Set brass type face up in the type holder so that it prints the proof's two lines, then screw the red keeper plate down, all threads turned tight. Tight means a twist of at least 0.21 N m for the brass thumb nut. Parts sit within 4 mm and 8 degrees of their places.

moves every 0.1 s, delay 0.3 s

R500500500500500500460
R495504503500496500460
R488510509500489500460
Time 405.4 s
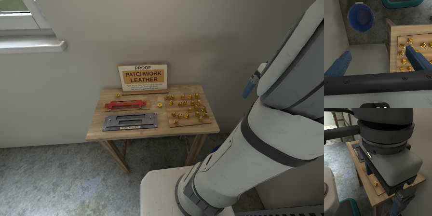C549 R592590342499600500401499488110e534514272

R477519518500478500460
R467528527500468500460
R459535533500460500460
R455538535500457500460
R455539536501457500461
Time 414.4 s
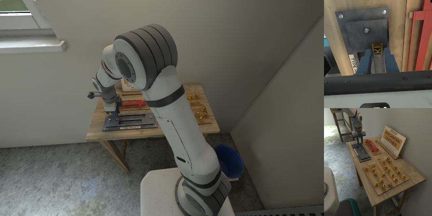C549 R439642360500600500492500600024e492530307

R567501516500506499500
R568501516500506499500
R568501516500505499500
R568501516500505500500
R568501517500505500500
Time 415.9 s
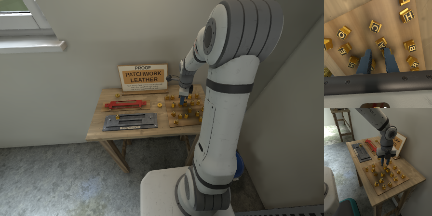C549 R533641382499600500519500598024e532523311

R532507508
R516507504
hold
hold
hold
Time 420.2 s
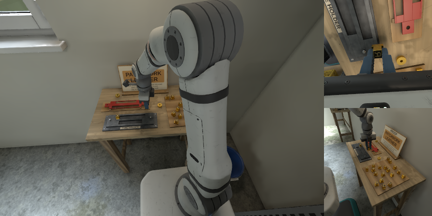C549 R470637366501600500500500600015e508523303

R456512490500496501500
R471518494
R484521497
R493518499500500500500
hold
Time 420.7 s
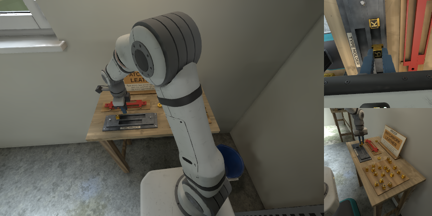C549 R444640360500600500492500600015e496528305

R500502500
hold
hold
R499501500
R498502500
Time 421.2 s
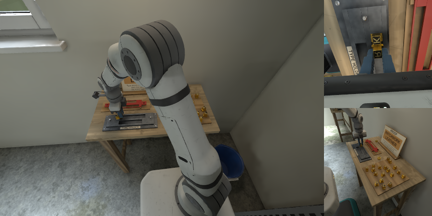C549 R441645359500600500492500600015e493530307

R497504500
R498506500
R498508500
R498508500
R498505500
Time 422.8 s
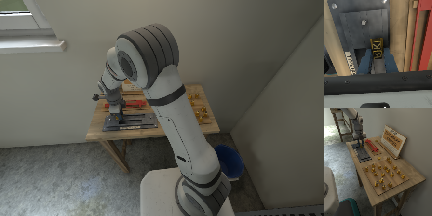C549 R440648359500600500492500600022e491531308

R537481503500492500500
R552491504500489500500
R562499505500487499500
R565502505500486499500
R565501505500486499500
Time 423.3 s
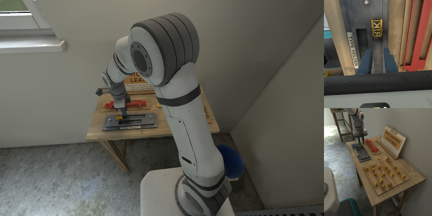C549 R456640361499600500480500598022e501525304

R566501505500486499500
R566502505500486499500
R566502505500486499500
R565502505500487499500
R563501505500487499500
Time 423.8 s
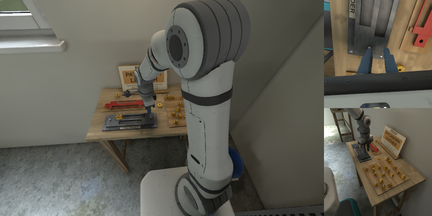C549 R485641363500600500460500591022e516520300

R553503504500489499500
R537506503500492499500
R521508502500495499500
R509505501
hold
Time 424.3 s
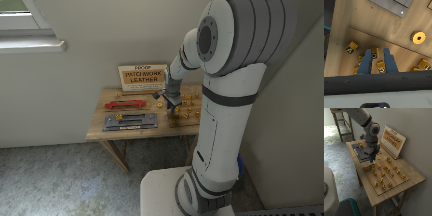C549 R512642365500600500442500582022e525519299

hold
hold
R500506500
R501511500
R501515500
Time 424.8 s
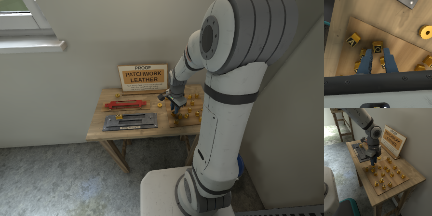C549 R515643365500600500441500581022e526519300

R500513500
R500509500
R500504500
hold
hold
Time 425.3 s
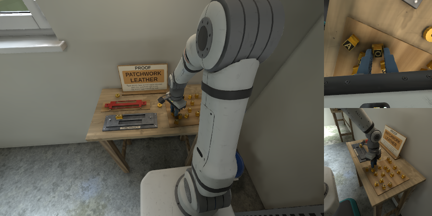C549 R515649365500600500441500581022e525521305

R500499500500501500478
hold
hold
hold
R500496500
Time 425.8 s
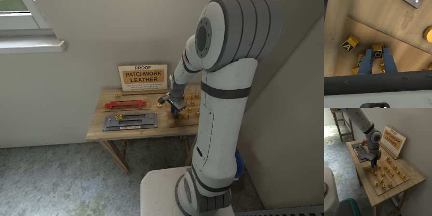C549 R515649365500600500441500581016e525521305

R500488500
R500480500
R500475500
R491475499500502500500
R476478498500505500500
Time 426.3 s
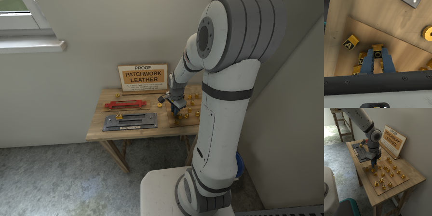C549 R515645365500600500441500581015e526520302

R458485497500509500500
R444493496500513501500
R436498495500515501500
R433501494500515501500
R432501495500515501500
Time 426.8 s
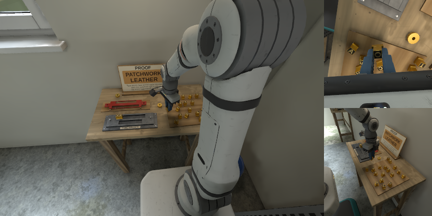C549 R501636364501600500451500587015e522518296

R432501495500516501500
R432500495500516501500
R433501495500516501500
R440504495500514501500
R451511496500511501500
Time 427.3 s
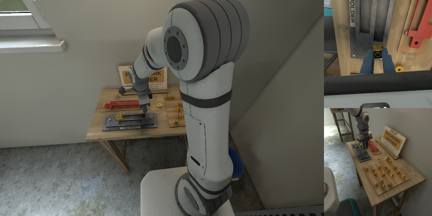C549 R468637361501600500476500597015e509521300

R467518498500507501500
R482523499
R493519500
R498510500
hold
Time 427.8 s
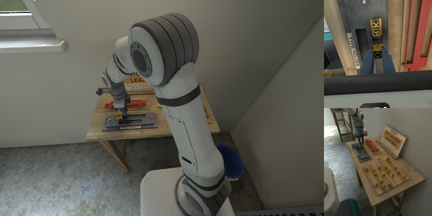C549 R446643360500600500492500600015e497527306

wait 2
R499501500
R498502500
R498504500
R499505500
R499507499
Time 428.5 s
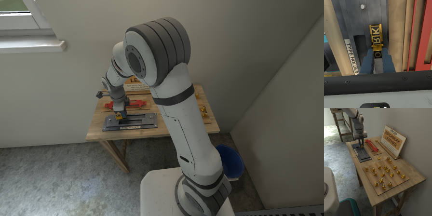C549 R445646360500600500492500600015e495529307

R498508499
R498506500
hold
hold
R499500500500500501510
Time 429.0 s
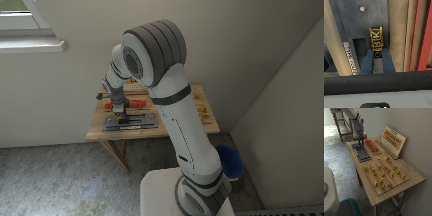C549 R445649359500600500492500600015e493530308

R499500500500500501509
hold
hold
R500498500
R500490500
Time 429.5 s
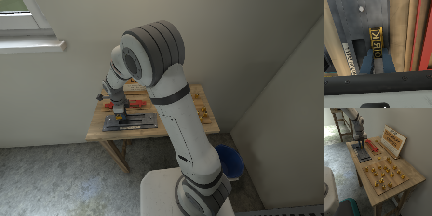C549 R445649360500600500492500600024e493530308

R502481500
R512476501
R525476503
R542485506
R554494507500499499500
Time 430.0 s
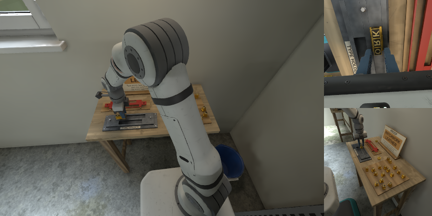C549 R446643360500600500492500600024e496528306

R561501508
R563501508500499499500
R563501508500499500500
R563501508
R563502509500499499500
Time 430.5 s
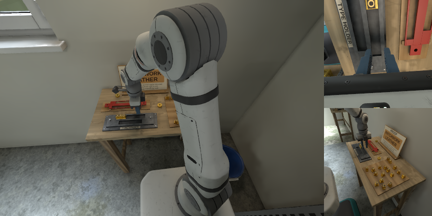C549 R472640363500600500491500600024e510522302

R563502509500498499500
R564501508
R564501508
R564501509500499499500
R563501509
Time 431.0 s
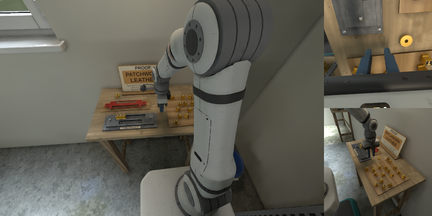C549 R506641368499600500489500599024e522520301

R561501508500499499500
R556502507500499499500
R542505506
R527507505
R513506503
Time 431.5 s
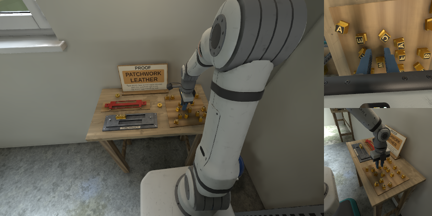C549 R535642371499600500487500599024e532520303

hold
hold
hold
hold
R499505500
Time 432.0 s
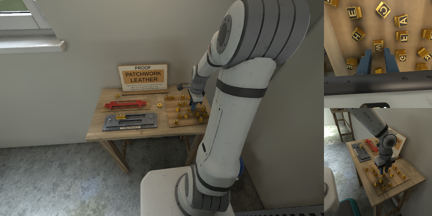C549 R540643372500600500487500599024e534521305

R498511500
R498515500
R499514501
R500509500
hold
hold
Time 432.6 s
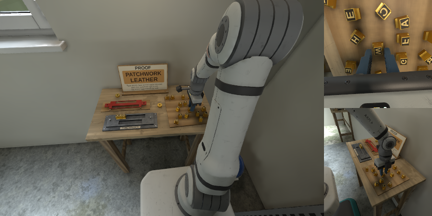C549 R540648372500600499487501599024e534522309

hold
hold
R500500500500499500476
hold
hold
hold
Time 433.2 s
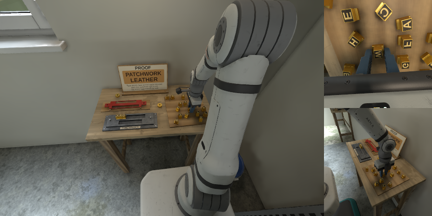C549 R540649372500600500487500599024e535523310

hold
hold
R500495500
R500488500
R500480500
R500476500
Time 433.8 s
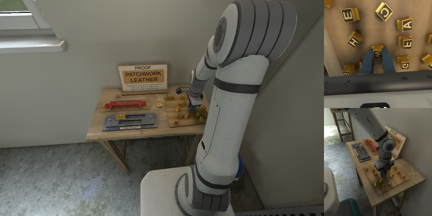C549 R540649372500600500486500599015e535522309

R493476499
R480478497500501500500
R463483495
R449491493500501500500
R440498492500501500500
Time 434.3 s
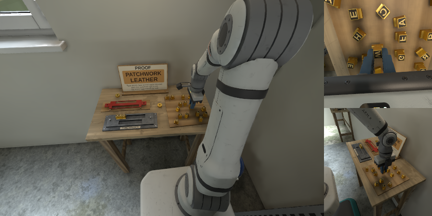C549 R538639372500600500486500599015e533519302

R436501491
R435500491500501501500
R436500491
R436501491500501501500
R436501491500502501500
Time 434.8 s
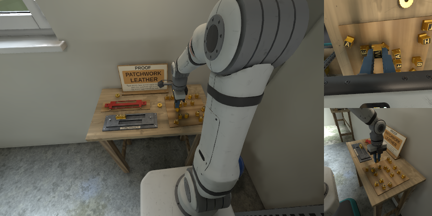C549 R511636368501600500488500599015e524518298

R435501491
R435500491
R436500491500501501500
R437500492
R444505493500501501500
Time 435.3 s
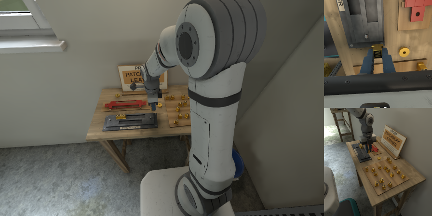C549 R480637364501600500490500600015e513521300

R455512494
R471519496
R485522499
R494519500
hold
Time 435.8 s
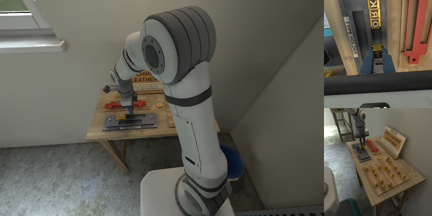C549 R453640360501600500492500600015e500525304

hold
R500499500
hold
hold
R499501500
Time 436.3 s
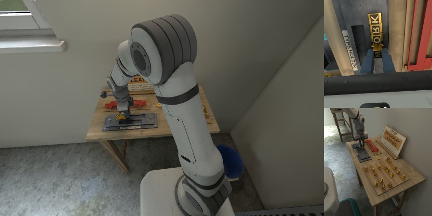C549 R450646360500600500492500600015e498527306

R498502500500501500500
R498504500
R499506500
R498508500
R497509499
hold
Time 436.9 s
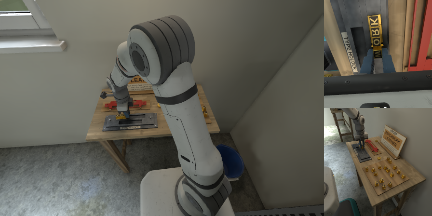C549 R450647360500600500493500600015e497528307

R499502500
hold
hold
R499500500500500500510
R499500500500500500509
hold
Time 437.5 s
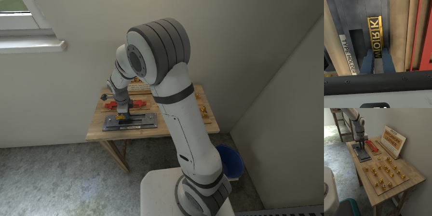C549 R449650360500600500492500600015e495529308

hold
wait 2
R500494500
R500485500
R507477500500501500500
R519475500500505500500
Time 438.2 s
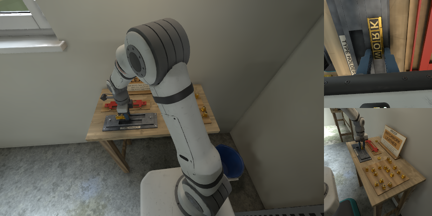C549 R449650360500600500492500600024e496529308

R535480500500509500500
R549490501500513500500
R559499501500515500500
R564502501500517500500
R565501500500517500500
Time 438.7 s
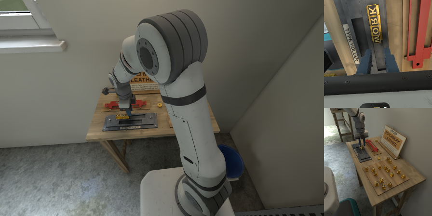C549 R458640360500600500501500600024e505523302

R564501501500517500500
R564501501500516499500
R564501502500516499500
R565501501500516499500
R565501501500517499500
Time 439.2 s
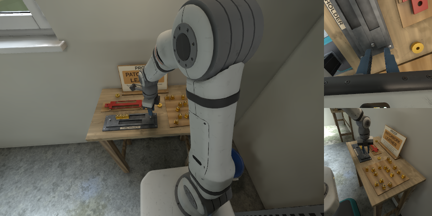C549 R493640361499600500532500595024e519519297

R564502501500517499500
R561501501500516499500
R551503501500513499500
R536506501500509499500
R521508501500505499500
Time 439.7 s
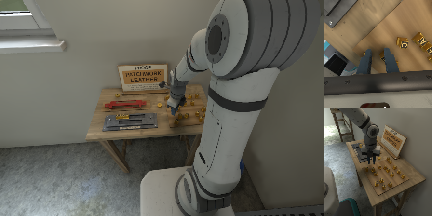C549 R524641361499600500557500582024e529517295

hold
hold
hold
hold
R500505499
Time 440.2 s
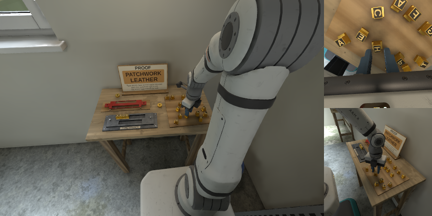C549 R534643361500600500564500577024e532518297

R499511499
R499515499
R499514500
R500509499
hold
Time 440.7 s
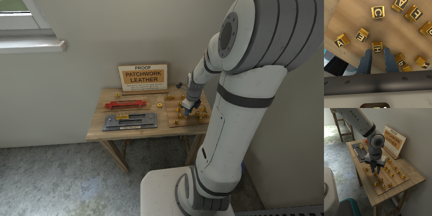C549 R534646361500600500564500577024e532519300

hold
hold
R500500500500500500476
hold
hold
hold
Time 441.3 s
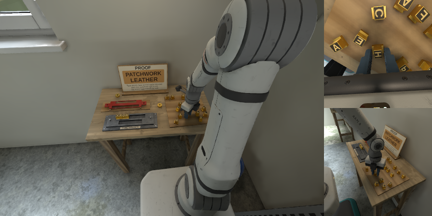C549 R534649361500600500564500577024e532519301

hold
hold
R500495500
R500488500
R500480500
R500476500
